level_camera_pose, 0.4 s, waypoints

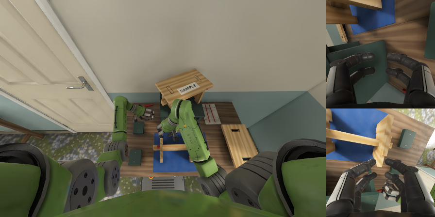R 9 608 233, -26 97 -2, -94 -26 -24, 19, tips 19 -17 147, 18 18 147, -18 17 146, -18 -17 146. L -87 731 402, 72 69 -6, -68 72 16, 24, tips 18 20 131, 18 -20 130, -18 -20 130, -18 20 130. Base. Camera 830, 0 83 55, 100 0 0
R502652308474597498406474476019t500500500i500500500m500500500r500500500 L478683350572569494432572516024t500500500i500500500m500500500r500500500 B500500500

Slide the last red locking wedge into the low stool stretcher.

R503652309473596499405473485019t500499500m500499500r500501499 L478688360554584500436541565024r500499499
